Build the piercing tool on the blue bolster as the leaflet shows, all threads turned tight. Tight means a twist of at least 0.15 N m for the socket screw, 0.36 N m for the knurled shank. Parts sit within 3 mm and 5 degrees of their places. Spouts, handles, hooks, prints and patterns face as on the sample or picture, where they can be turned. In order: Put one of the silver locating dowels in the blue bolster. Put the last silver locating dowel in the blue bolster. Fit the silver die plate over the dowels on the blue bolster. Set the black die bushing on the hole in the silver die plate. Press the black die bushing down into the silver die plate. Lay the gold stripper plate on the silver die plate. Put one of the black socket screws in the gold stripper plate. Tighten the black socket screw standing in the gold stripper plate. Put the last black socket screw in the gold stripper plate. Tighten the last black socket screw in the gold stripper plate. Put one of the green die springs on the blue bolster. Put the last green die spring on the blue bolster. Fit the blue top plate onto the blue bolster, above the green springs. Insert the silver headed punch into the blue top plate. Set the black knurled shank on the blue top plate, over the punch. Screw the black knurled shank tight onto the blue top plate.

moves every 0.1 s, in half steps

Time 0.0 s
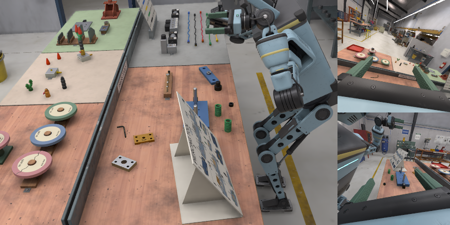C533 R553681723490511401406467506110e596727820 L526627601402507520519484597110e599687551

hold
hold
R496500499500502502500
R490498500499504504500
R484494499498506508500
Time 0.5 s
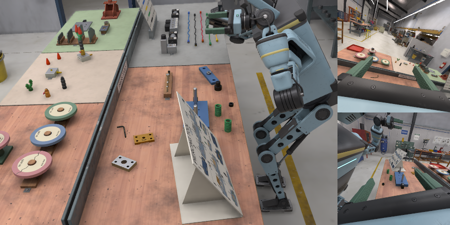C533 R552681723488510401407465508110e596727820 L526627601402507520519484597110e599687551

R478492499498508512500
R471490500497510514500
R465488501499514516500e494492501
R461486502498516520500e495490503
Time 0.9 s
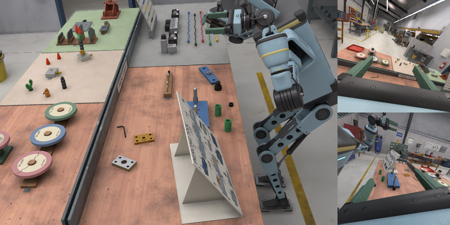C533 R545679722478507403412455516110e594727819 L526627601402507520519484597110e598687551

R456484505497518524500e494494501
R452478506498520528500e490496498
R450474506498522530500e488494498
R447470507497522532500e488492498
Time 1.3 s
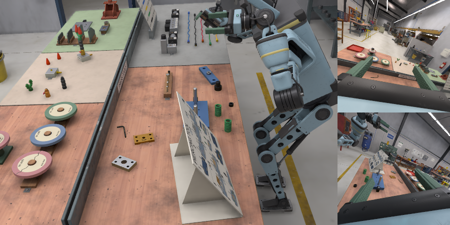C533 R534674724463499407427438529110e592725819 L526627601402507520519484597110e599687551

R447466511499524536500e488494498
R448462514499526543500e488492498
R452458515501526545500e486492497
R454452515500528547500e485492495
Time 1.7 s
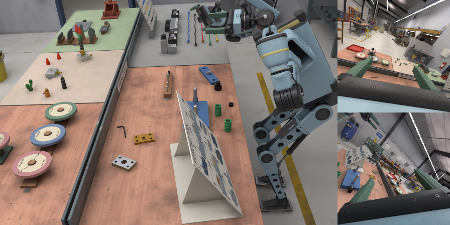C533 R523665727449485415458419540110e589723818 L526627601402507520519484597110e599687551

R458448516502528551500e483490494
R466444515505528556500e483490494
R474442515506528558500e483488494
R483440513508528561500e483488494
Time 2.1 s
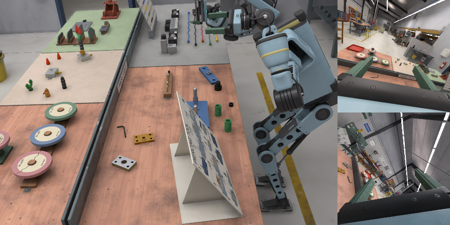C533 R516653730443464426505409540110e585721817 L526627601402507520519484597110e599687551

R492438509509528563500e481488492
R501440504511528568500e481488492
R513444499512526570500e481486492
R524450491516526571500e481486492
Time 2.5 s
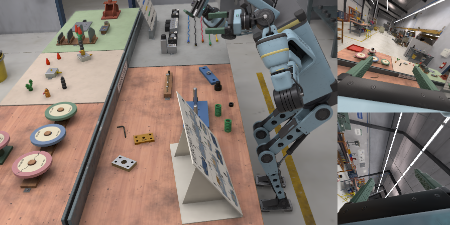C533 R517640730453444432557422526110e581718816 L526627601402507520519484597110e598687551

R532456482518526573500e481484492
R540468476519524575500e481482492
R545478469523520576500e481482494
R549492461525518577500
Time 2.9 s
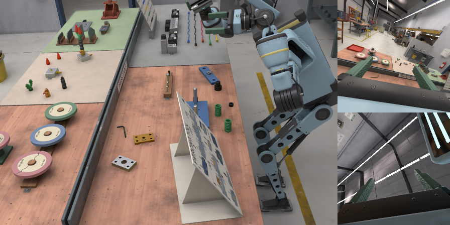C533 R526634724478435428593464503110e577714814 L526627601402508520519484597110e598687551

R552506454527518577500
R551520449529516577500e483478494
R547536449531514576500e483478492
R542552447535512577500e485476495
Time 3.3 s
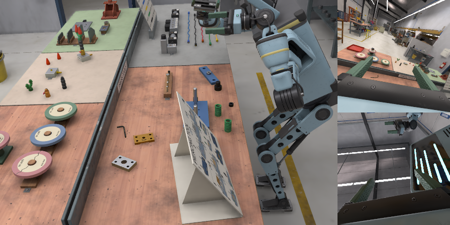C533 R537639713504448415597523491110e573710812 L526627601402507520519484597110e599687551

R537566448538508575500e485474495
R526578452540506574500e485474495
R517588459540504572500e485476493
R505596468543502568500e485476493
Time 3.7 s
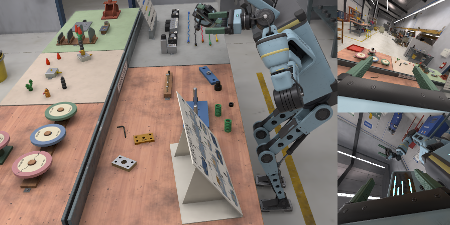C533 R542657703521483404569572503110e570705811 L526627601402507520519484597110e599687551

R495600476546500565500e487472495
R484602487546500563500e487474493
R474602497547498559500e489476494
R465602509548498555500e489476494
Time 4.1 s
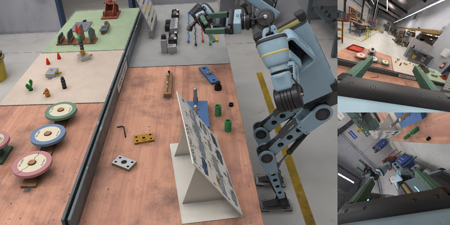C533 R538679701521527406531589533110e567700809 L526627601402507520519484597110e598687551

R457594520549498551500e489474494
R453586529549498547500e491476494
R449578538548498543500e491476494
R446570546549498539500e491478494
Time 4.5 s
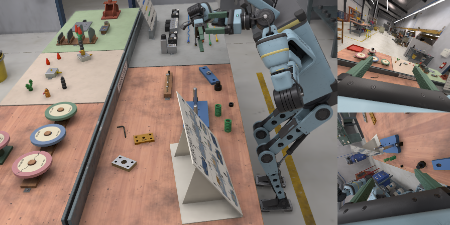C533 R528698709507564424500577564110e565695808 L526627601402508520519484597110e598687551

R447560550548498536500e491480492
R448548555546498532500e495482495
R449540557543500527500e495482495
R453532558542502525500e495484495
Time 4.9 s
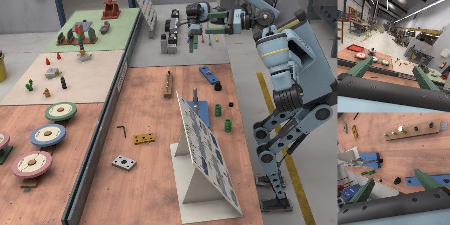C533 R517708721490586450484549586110e563691806 L526627601402507520519484597110e598687551

R455522558538502522500e496484497
R460516555535502518500e496486497
R465512552534502515500e495486495
R470506547530502514500e495486495
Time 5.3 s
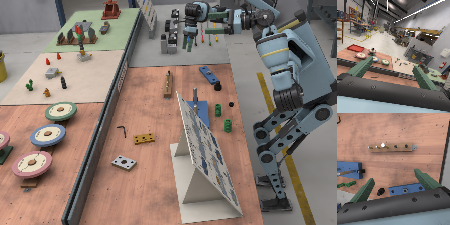C533 R508711733478594474480522596110e562688806 L526627601402507520519484597110e598687551

R475502544526502512500e498488498
R478498538523502509500e498490498
R481498531519502508500e498492498
R486500526515502505500e498496498
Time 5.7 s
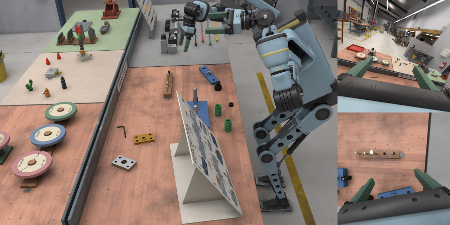C533 R504711741471595489481505598110e562685805 L526627601402507520519484597110e598687551

R490498518511502504500
R494498511507502504500
R497498505
R500500502502500500500
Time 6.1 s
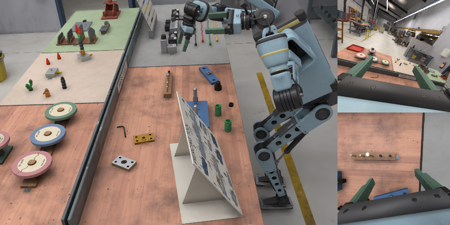C533 R503711743470595494481500598110e562685805 L526627601402507520519484597110e598687551

hold
hold
hold
B500502500
B501506501
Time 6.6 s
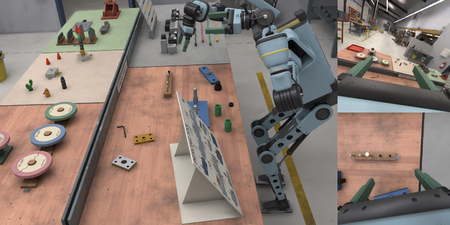C533 R503711743470595494481500598110e562684805 L526627601402507520519484597110e598687551

B503512501
B505517502
B505521502
B506525503
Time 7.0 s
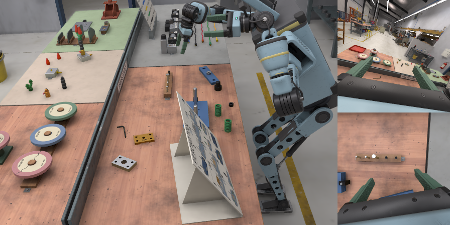C533 R500711734470595494481500598110e559684798 L524627592402508520518484597110e597687544

B507529503
B508532504
B508535504
B508536504
